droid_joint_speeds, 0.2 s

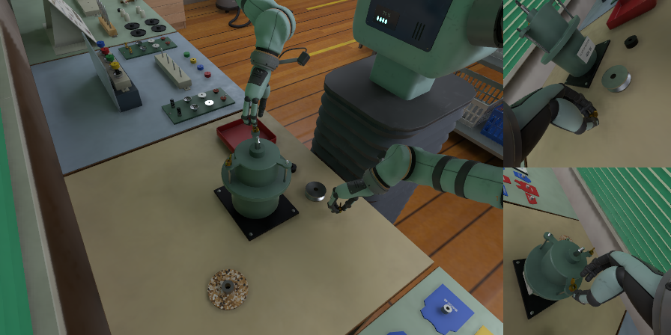R joints 83 53 -89 123 64 -69 95, 423 -64 236, 0 0 -100, 89 45 0, 26, tips 13 20 104, 20 58 106, 5 59 105. L joints 45 59 -96 124 14 -60 98, 303 157 39, 0 0 -100, -87 50 0, 5, tips 13 -30 104, 20 -47 105, 5 -48 105. Torso joints 355. Base. Camera 761 421 686, -38 -57 -73, -84 54 2

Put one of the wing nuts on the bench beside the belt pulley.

[0.00, 0.00, 0.00, 0.00, 0.00, 0.00, 0.00, 0.68, 0.000, 0.000, 0.000, 0.000, 0.000, 0.000, 0.000, 0.000, 0.000, -0.16, -0.14, 0.00, -0.32, -0.25, 0.22, -0.04, 1.00, 0.000, 0.000, 0.000, 0.000, 0.000, 0.000, 0.000, 0.000, 0.000, 0.000, 0.000, 0.000, 0.00]
